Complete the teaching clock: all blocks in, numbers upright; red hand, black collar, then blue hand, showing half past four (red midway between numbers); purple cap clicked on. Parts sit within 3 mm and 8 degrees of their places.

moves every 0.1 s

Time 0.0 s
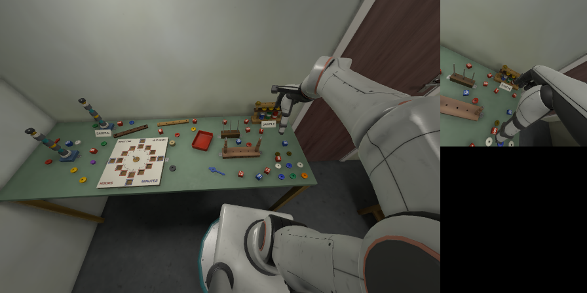C554 R568612370500600500516500599136t521485675i530648677m506649678r482650673l460647646e540529238 E509554

hold
E510500
E531500
E553499
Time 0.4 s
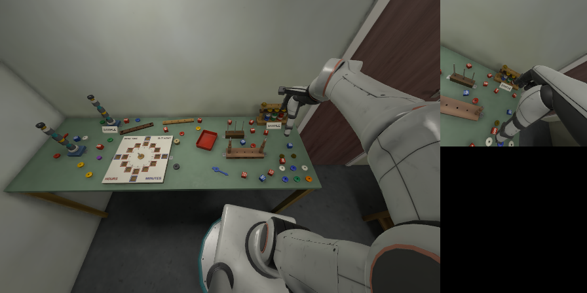C554 R577612365500600500522500597136t521485675i530648677m506649678r482650673l460647646e541529236 E513554

E560499
E546499
hold
hold
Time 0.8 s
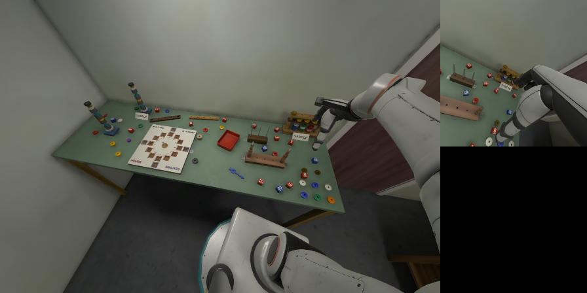C554 R601612349500600500540500592136t521485675i530648677m506649678r482650673l460647646e541529228 E523554

hold
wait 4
Ri499500500m500493500r500499500
Ri496500500m500459494r500474501l501492504
Ri493500500m501424465r501432485l504456508
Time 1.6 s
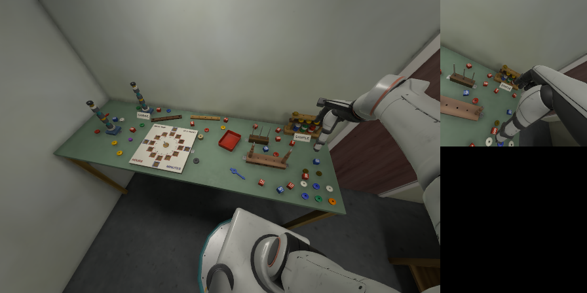C554 R602612348500600500541500591136t521485675i529648677m506636678r482644673l460646647e541529228 E524554

Ri493500499m503427439r503412443l509416484
Rm504457437r503439428l509419444
Rm503487462r502475444l507456433
Rm500497486r501497478l501493457
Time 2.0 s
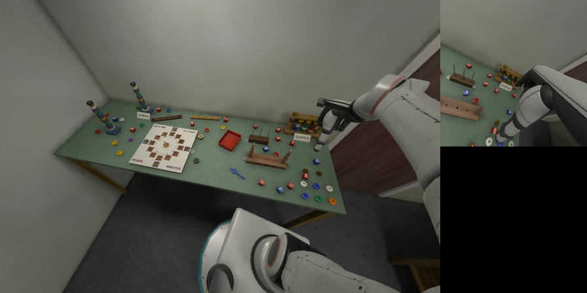C554 R602612348500600500541500591098t521484675i522643678m509563610r485557604l470553601e541529228 E524554

R500500500m500499496r501499496l500501488
Rr501500497l501500497
R500499499r500500497l500500497
Rr500500497l500500497e499504499
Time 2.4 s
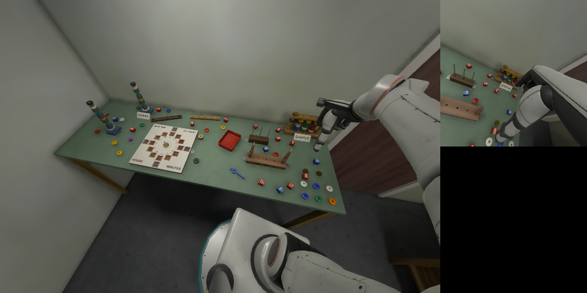C554 R602612348500600500541500591097t521484675i522643678m509562606r486556598l470555587e541529228 E524554

Rr500500497l500500498e499508499
R501499500l500500499e499512499
Rr500501498e499514498
Rr500501498e499516498
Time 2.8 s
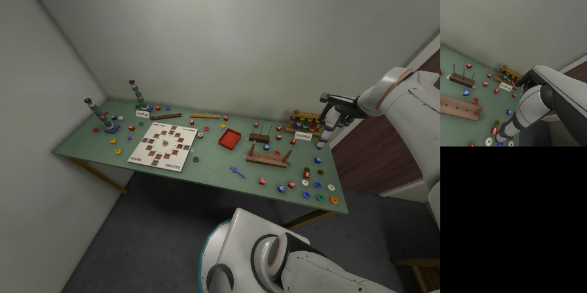C554 R602607348500600500541500591097t521484675i522643678m509562606r486556595l470555585e541529227 E524554

Re499517498
Re499519498
Re499520499
Re500520499
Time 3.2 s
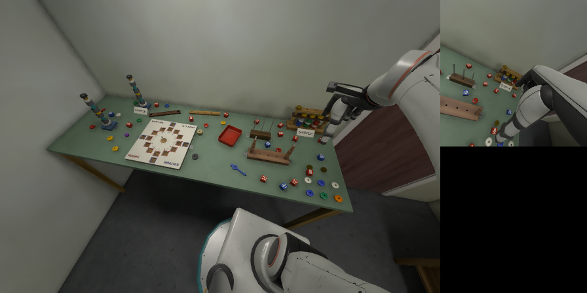C554 R602599348500600500541500591097t521484675i522643678m509562606r486557594l469555585e540529226 E524554

Re500520500
R500499500e500520500
Re500520501
Re501520501
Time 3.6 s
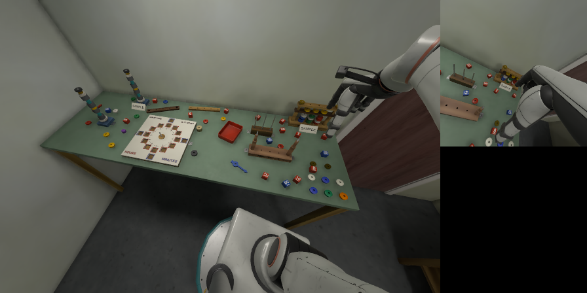C554 R602590348501600500541500591097t521484675i522643678m509562606r486557594l469555585e540529226 E524554

Re501519501
Re501516501
R500500499e501513501
Re501509501
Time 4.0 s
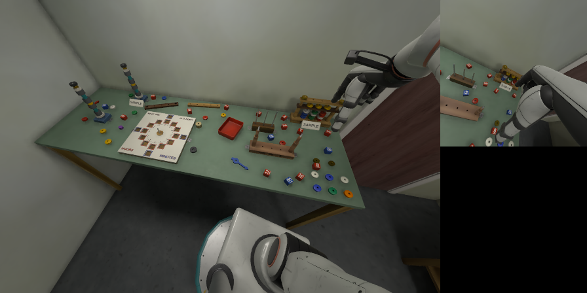C554 R602583348501600500541500591097t521484675i522643678m509562606r486557594l469555585e540529227 E524554

R500501500
Re500503501
hold
hold
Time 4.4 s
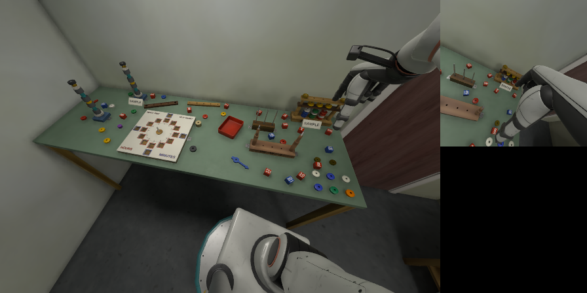C554 R602581348500600500541500591097t521484675i522643678m509562606r486557594l469555585e541529227 E524554

R501499499
hold
hold
R502500500500502500500t500505501i500496500
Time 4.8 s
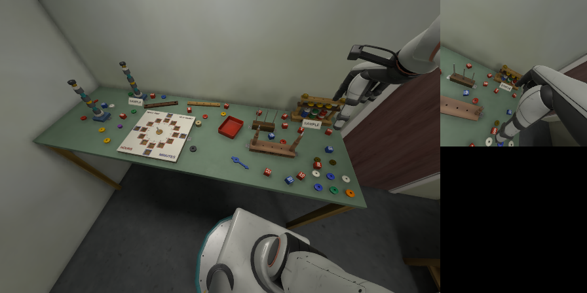C554 R602581348500600500541500591097t521484675i522643678m509562606r486557594l469555585e541529227 E524554

R505501500500505500500t500511501i500491500
R508505501500507500500t500514501i500492500
R510509501500509500500t500513500i500494498
R511512501500511500500t500512500i500493499
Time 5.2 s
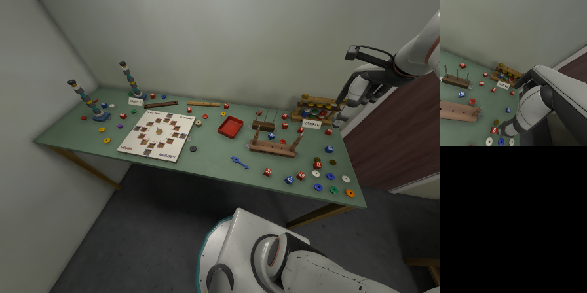C554 R605583348500600500550500587077t522499677i522632678m509562606r486557594l469555585e541529228 E524554

R511515501500512500500t500513500i500490500
R512517501500512500500t500513500i500488500
R513518502500512499500t500512500i500488500
R512518502500512499500t500511500i500489500
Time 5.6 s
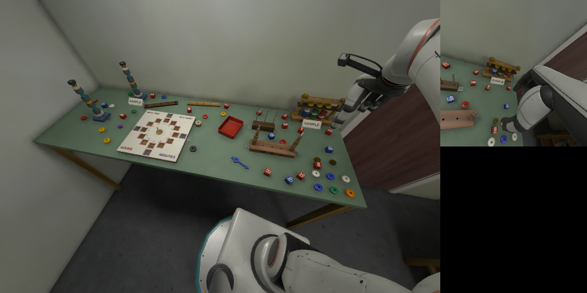C554 R610589349499600500563500578058t522512677i522621678m509562606r486557594l469555585e543528230 E524554

R512519501500512499500t500510500i500488500
R512518501500512499500t500510500i500488500
R513517501500513499500t500509500i500488500
R513518501500513500500t500509500i500495500
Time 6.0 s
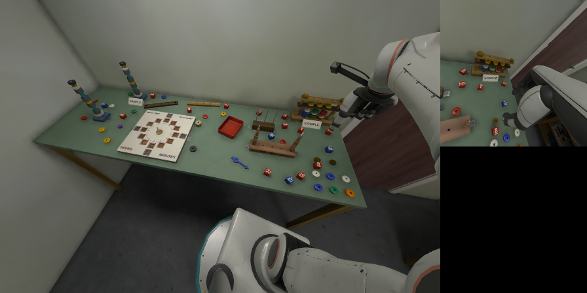C554 R616598350500600500578500562036t522526677i522604678m509562606r486557594l469555585e545528234 E524554

R512519502500513500500t500508500i500495500
R512518502499512499500t500500499
R513518501499512499500t500504499i500490498m500500497r500500497l501501498
R513518501500512499500t500502500i499498500m500501500r499500500l501500500
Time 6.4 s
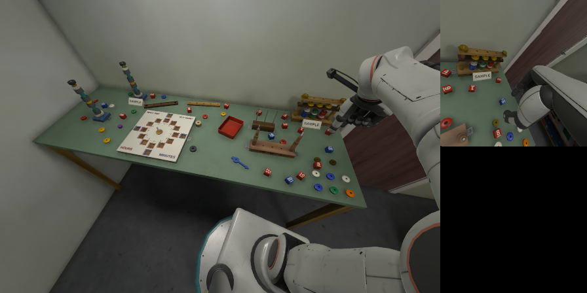C554 R621607351500600500589500546027t522531676i522599678m509562605r486557593l470555584e548527240 E524554

R512517501500512499500t500505500i500496499m500500499r500500499l501500499
R512518501500513500500t499499501i499503501m500500502r500500501l500500501
R513517501500513500500t500501500i500498500
R513518501500512499500t500506499i500494499m500500498r500501498l500500498
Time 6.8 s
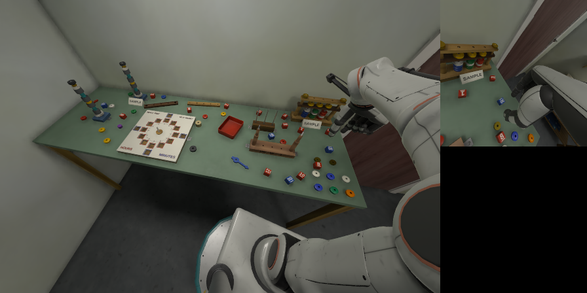C554 R626614351499600500595500531024t521534676i522597678m509562605r486557593l470555584e552528247 E524554

R512518501500512499500t500501500i500501500m500500501r500500501l500500501
R512518501499512500500t500499500m500500501l500500501
R512517502499512500500
R511517502500512499500
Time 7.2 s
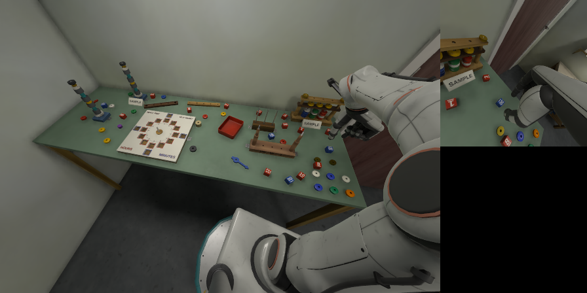C554 R632623352499600500600501510023t521535676i522598678m509562606r486557594l469556585e556529255 E524554

R511515501500511499500
R510514500500509499500
R509514500500508500500
R508513501500508500500
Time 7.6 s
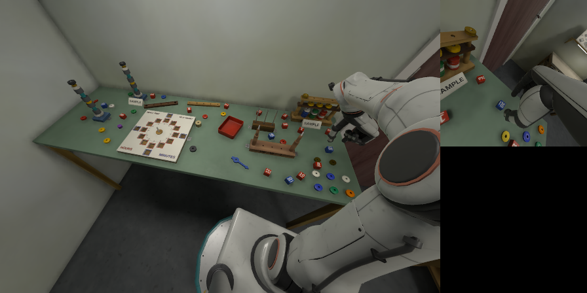C554 R636629353500600500600500497024t521535676i522598678m509562606r486557594l469556585e560531262 E524554

R507512501500508500500
R505512500500506500500
R505512500500505499500
R504512499500504499500
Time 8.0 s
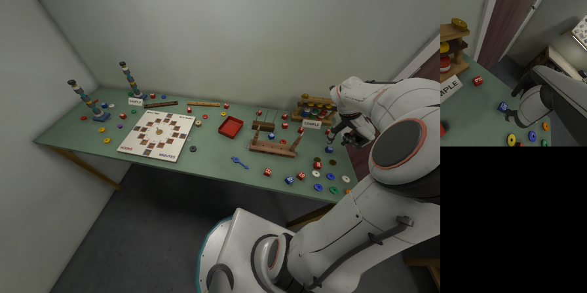C554 R640635354500600500599500485024t521535676i522598678m509562606r486557594l469556585e562533268 E524554

R503511499500503500500
R502506499
hold
hold
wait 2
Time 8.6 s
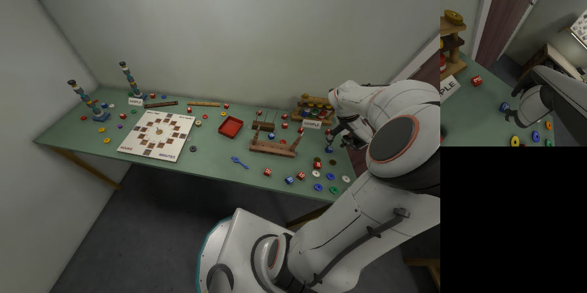C554 R640638354500600500598500482024t521535676i522598678m509562606r486557594l469556585e563534269 E524554

R499499499
R499498499
hold
R500499499
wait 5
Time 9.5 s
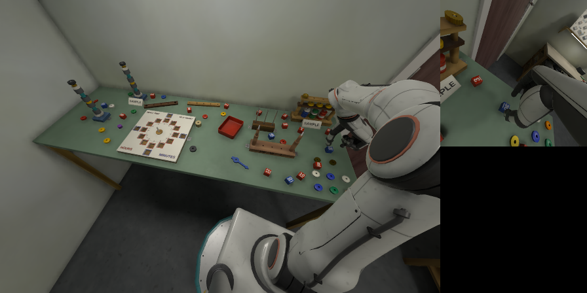C554 R640638354500600500598500482024t521535676i522598678m509562606r486557594l469556585e563534269 E524554

R498509498
R497519498t500503500i500496499m500500499r500500499l501500499
R497523498t500501500i500498500m499500500r499500500l501500500
R499517499t500501500
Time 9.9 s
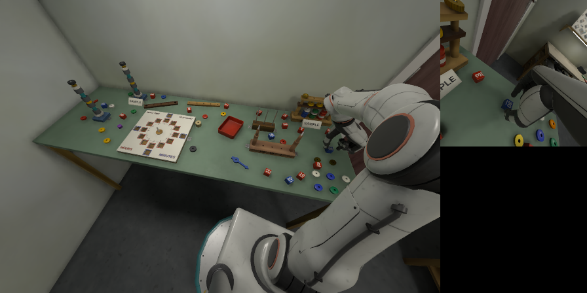C554 R639645353500600500598500482021t522536676i522596678m509562605r486557594l470556584e564535271 E524554

R499509499t500506499i500494499m500500497r500501497l500500498
Rt500499500i499500500m501500500r501500500l501500500
Rt500505499i500495499m500500499r500500499l500500499
Rt499499501i499501501m500500502r500500502l500500501
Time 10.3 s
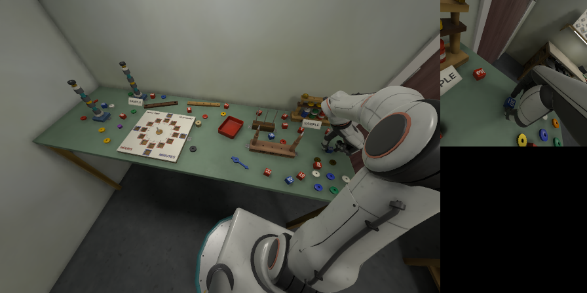C554 R639647353500600500598500482017t522539676i522594677m509561604r486557593l470556584e565535272 E524554

Rt500502500i500498500m500501500r499500500
Rt500501501i500498501m500500501r500500501
Rt500504500i500495500
hold
Rt500504500i500494500
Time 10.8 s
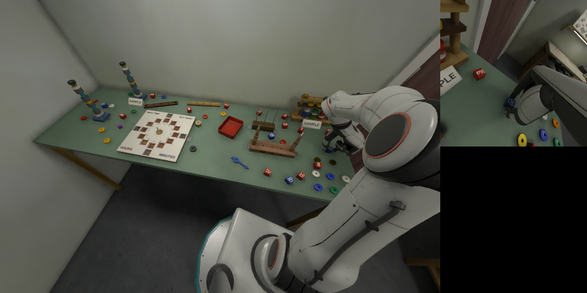C554 R639647353500600500598500482013t521542676i522591678m509561605r486557594l469556584e565535272 E524554

Rt500503500i500495500
Rt500503500i500494500
Ri500496498
Rt501508498i502491497m500501497r500501497l501500497
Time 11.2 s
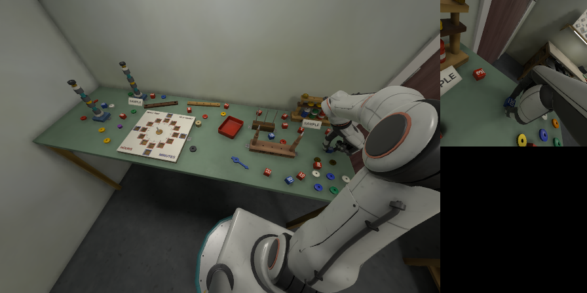C554 R639647353500600500598500482010t521543677i522587679m509561605r486557594l469556584e565535272 E524554

R500500499t501514496i502487495m500500495r500500496l501501496
Rt501515496i502487496r500500496
Rt501515496i502486496m500500495r500500496l501501496
Rm500500496r500500496
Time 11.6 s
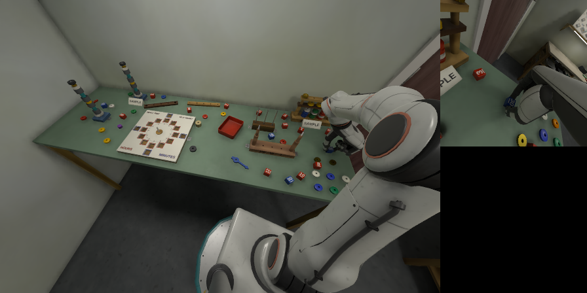C554 R639647353500600500598500482008t521544676i522586678m509562600r486557589l470557580e565535272 E524554

R500499499m500500496r500500496l501501497
R500497499m500500496r500501496l500501497
R499488499
R497477499m500500496r500501496l500501497
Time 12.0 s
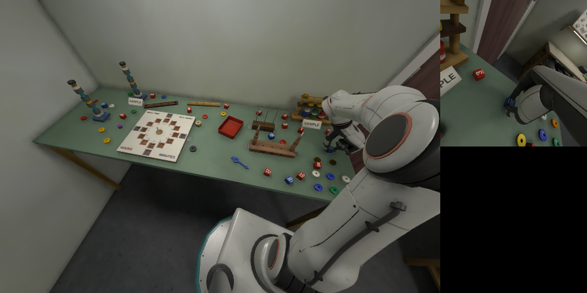C554 R639646353500600500598500482009t521544676i522586678m509562595r486558584l470558576e564535271 E524554

R489465499500496500500m500500496r499501496l500501497
R479458499500491500500
R469458499500488500500m500501497r499502498l500501498
R463461499500486500500
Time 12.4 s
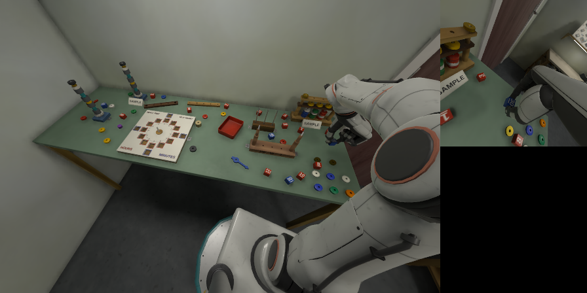C554 R631629353500600501600500493009t521544676i522586678m509563591r486559581l469559573e558530261 E524554

R460462498499485500500
R460461498499484501500t502515496m500501499r500502499
R461462499500484501500
R460463499500484501500
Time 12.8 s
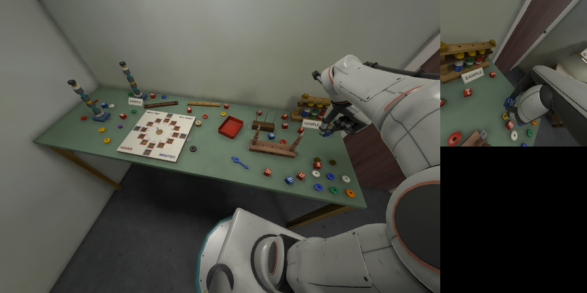C554 R614612353501600500599499517009t521544676i522586678m509564589r486561580l469560572e550528245 E524554

R458468499499484502500
R455473499500482502500
R454481499500481501500
R452488499500481501500
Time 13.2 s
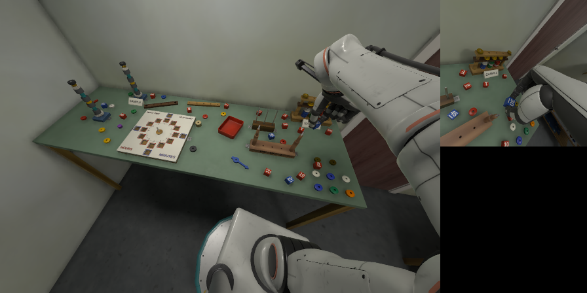C554 R595600352501600500591499542009t521544676i522586678m509564589r486561580l469560572e547528232 E524554

R452496499500481502500
R453501498500481502500
R453503498500481502500
R453503499500481502500
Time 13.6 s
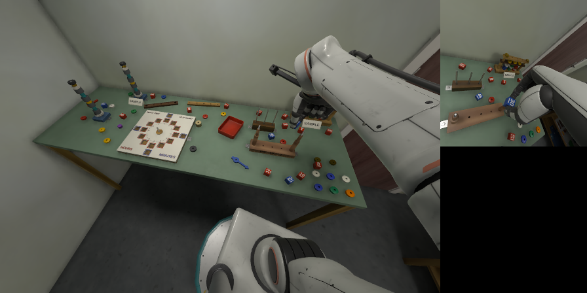C554 R574600352501600500575499566009t521544676i522586678m509564589r486561580l469560572e548529223 E524554

R452504499500481501500
R451504499500481501500
R452504499500482502500
R452504499500481502500
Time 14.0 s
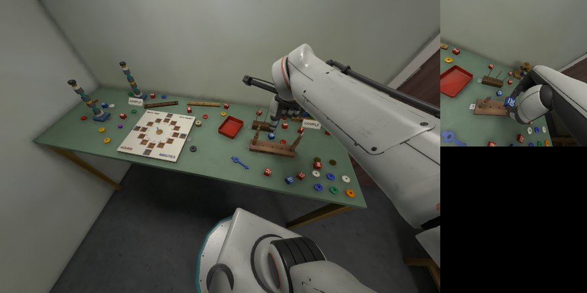C554 R553601351502600500554499584009t521544676i522586678m509564589r486561580l469560572e552530218 E524554

R453505499500481502500
R452507499500481502500
R452510499500481502500
R452511499500481502500
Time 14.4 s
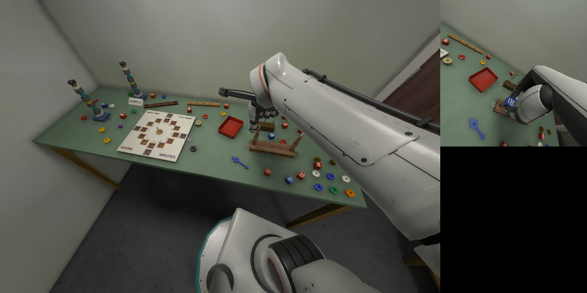C554 R532604351502600500529499596009t521544676i522586678m509564589r486561580l469560572e555530219 E524554

R452512499500480502500
R452512499499480502500
R452512499500481502500
R452512500500481502500
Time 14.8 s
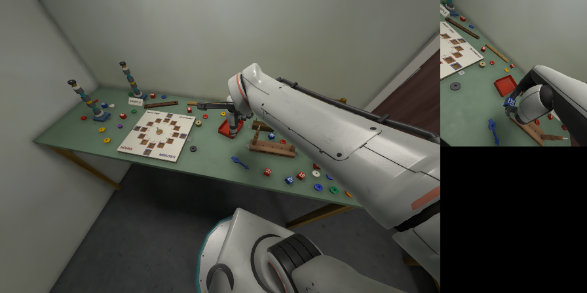C554 R511609351502600500500500600009t521544676i522586678m509564589r486561580l469560572e556529224 E524554

R452512499500481502500
R451512499500481502500
R452511499500481502500
R453511499500481502500
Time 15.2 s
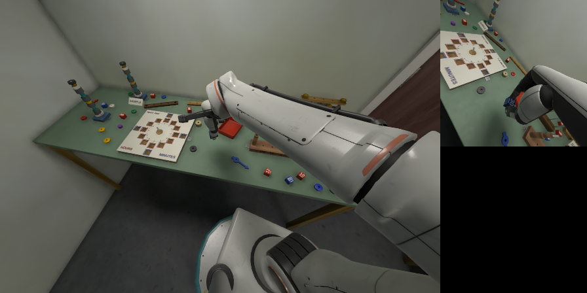C554 R490614350502600500472501596009t521544676i522586678m509564589r486561580l469560572e554528232 E524554

R453512499500481503500
R453512499500481503500
R452512499500481502500
R452511499500482502500
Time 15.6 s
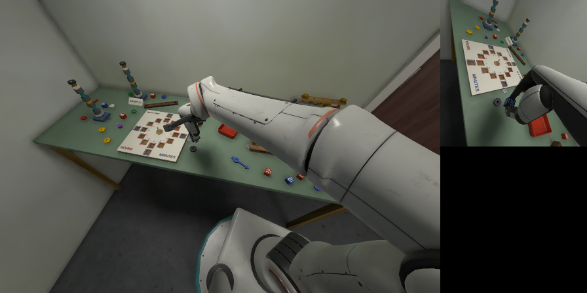C554 R472619350502600500448501586009t521544676i522586678m509564589r486561580l469560572e547527242 E524554

R453511500500482502500
R453511499500481502500
R453512499500481502500
R452512499500482502500
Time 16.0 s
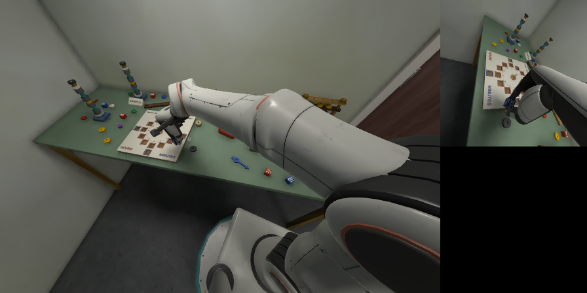C554 R449624349502600500424501565009t521544676i522586678m509564589r486561580l469560572e538529254 E524554

R451512499499481502500
R452511499499481503500
R455511500500482503500
R457511499500484502500
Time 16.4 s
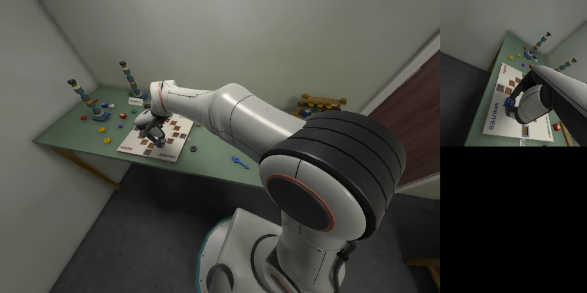C554 R429629349502600500409501542009t521544676i522586678m509564589r486561580l469560572e526534266 E524554

R461512499500485502500
R467512499500487502500
R477515500499491502500
R485519500499495502500
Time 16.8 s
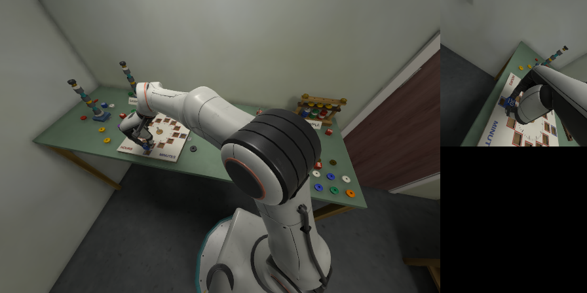C554 R414634348501600500403501523009t521544676i522586678m509564589r486561580l469560572e516541274 E524554

R493519500500497501500
R498514500
R500508500
hold
